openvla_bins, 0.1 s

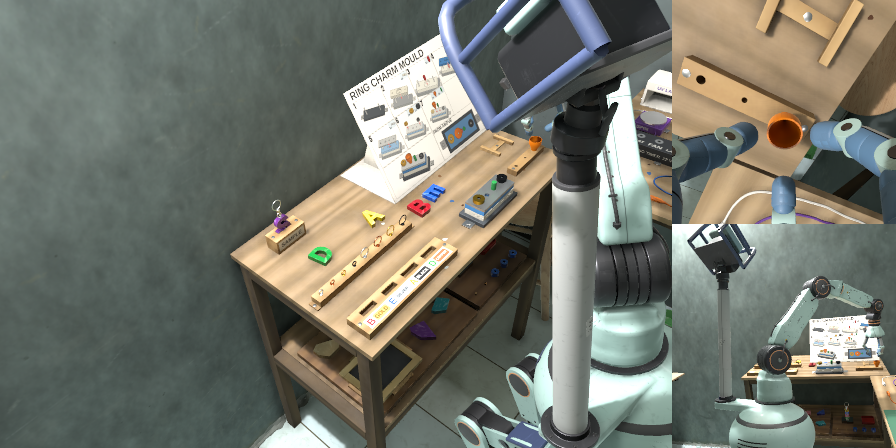R 516 -254 1434, 9 73 68, 72 -52 46, 42, tips 0 -29 146, 25 15 146, -25 14 147. Base. Camera 923, -9 -73 -68

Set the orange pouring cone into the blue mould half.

129 130 130 128 128 128 77 128 128 128 128 128 128 128 128 128 128 128 128
